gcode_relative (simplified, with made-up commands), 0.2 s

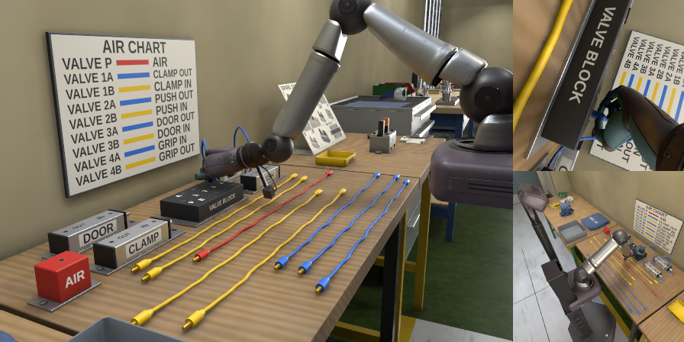R 719 53 58, 72 -56 -42, 61 79 0, 1, tips 16 37 106, 18 60 109, 6 45 63, -10 43 56, -22 42 51. Base. Camera 47 1049 366, 46 -86 -24, -89 -47 -2

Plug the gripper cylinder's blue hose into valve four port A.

G91 G1 X0.0 Y0.0 Z0.0 A0.0 B0.0 C0.0 S0.0
M100 (thumb) -4.7 -24.1 17.7
M100 (index) -5.6 24.7 19.8
